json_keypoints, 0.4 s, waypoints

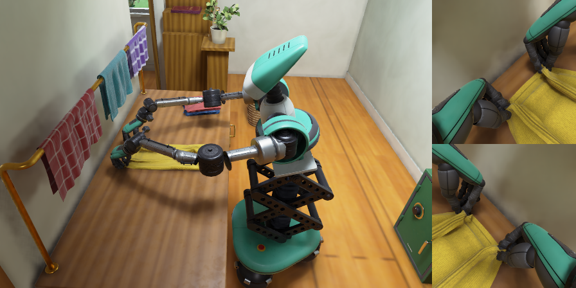R 759 -53 818, 1 16 -99, 95 32 6, 0, tips 16 42 126, 24 55 127, 2 49 126, -13 47 122, -28 49 109. L 762 87 819, 1 -15 -99, -93 35 -6, 0, tips 15 -38 125, 22 -51 126, 4 -50 126, -12 -47 122, -28 -49 109. Base. Camera 368 1184 1737, -2 -81 -59, -100 0 2
{"right": {"points": [758.2, -71.5, 936.3, 749.5, -56.1, 817.2, 768.4, -49.6, 818.4], "thumb": [16.3, 42.1, 125.5], "index": [24.3, 55.3, 126.9], "middle": [1.9, 49.0, 125.9], "ring": [-13.0, 46.6, 121.7], "little": [-27.6, 49.1, 109.2]}, "left": {"points": [761.2, 105.4, 937.7, 752.9, 90.5, 818.5, 771.5, 83.4, 819.8], "thumb": [14.5, -38.0, 125.1], "index": [22.0, -51.2, 125.9], "middle": [4.5, -50.1, 125.8], "ring": [-12.3, -47.0, 121.9], "little": [-27.8, -49.2, 109.2]}, "base": [0.0, 0.0, 0.000]}

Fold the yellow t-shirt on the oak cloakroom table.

{"right": {"points": [757.4, -72.2, 940.7, 748.1, -57.1, 821.6, 767.0, -50.7, 822.6], "thumb": [18.4, 75.1, 110.2], "index": [19.3, 34.3, 117.8], "middle": [4.5, 39.8, 121.0], "little": [-27.7, 49.8, 109.1]}, "left": {"points": [760.5, 105.8, 940.3, 751.5, 91.4, 821.1, 770.2, 84.3, 822.2], "thumb": [18.9, -71.0, 109.3], "index": [18.9, -31.0, 116.6], "middle": [4.8, -41.2, 121.0], "ring": [-12.5, -47.4, 121.9], "little": [-27.7, -50.0, 109.2]}, "base": [0.1, 0.0, 0.000]}
